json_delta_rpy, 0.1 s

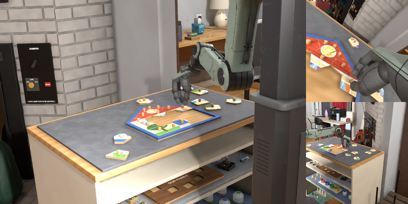R 602 -129 58, 0 0 -100, 100 2 0, 15, tips 19 39 149, 31 73 150, 8 73 150, -13 48 80. Base. Camera -801 851 615, 82 -48 -31, -52 -85 -5

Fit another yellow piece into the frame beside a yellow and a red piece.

{"arm": {"position": {"x": 7.8, "y": 2.3, "z": 4.2}, "rotation": {"roll": 0.0, "pitch": 0.0, "yaw": 0.3}, "grip": 0.16, "index": {"index_x": 0.0, "index_y": 1.3, "index_z": -0.1}}}
